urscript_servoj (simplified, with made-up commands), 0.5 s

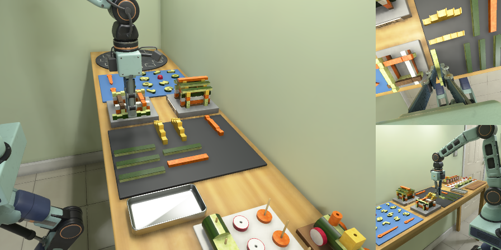R joints -7 8 -1 114 0 58 6, 427 46 83, 0 0 -100, 1 -100 0, 13. Torso joints 255. Base. Camera 342 -629 448, 32 79 -53, 94 -35 5
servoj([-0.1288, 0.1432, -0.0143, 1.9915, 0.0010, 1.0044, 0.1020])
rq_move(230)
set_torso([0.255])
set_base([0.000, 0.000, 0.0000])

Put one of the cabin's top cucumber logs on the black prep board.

servoj([-0.0354, 0.1600, -0.0720, 2.0909, 0.0137, 0.8884, -0.0477])
rq_move(235)
set_base([0.000, 0.000, -0.0001])
